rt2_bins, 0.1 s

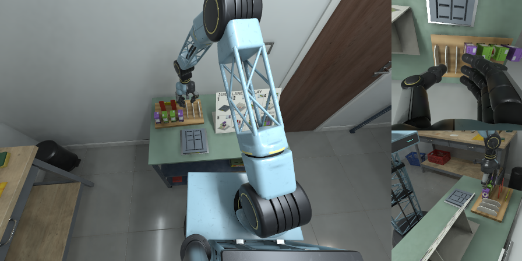R 714 268 202, 0 0 -100, -12 99 0, 32, tips 0 -36 176, 30 19 178, 0 19 178, -30 19 178. Base. Camera 6 205 1069, 49 0 -87, 1 -100 0

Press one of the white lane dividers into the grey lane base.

0 135 130 123 128 128 129 224 128 131 128 128 128 128 128 128 128 128 128 128 128 128 128
